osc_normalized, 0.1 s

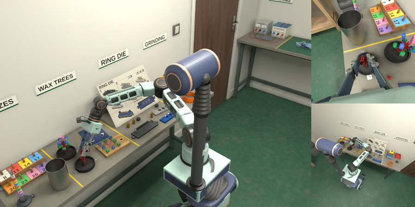R 511 364 110, -1 58 -82, 100 2 0, 27. Base. Camera -562 857 1135, 59 -59 -55, -72 -69 -3

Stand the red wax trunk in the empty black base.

[0.006, -0.006, 0.000, 0.000, 0.000, 0.000, 0.69, 0.000, 0.000, 0.000]
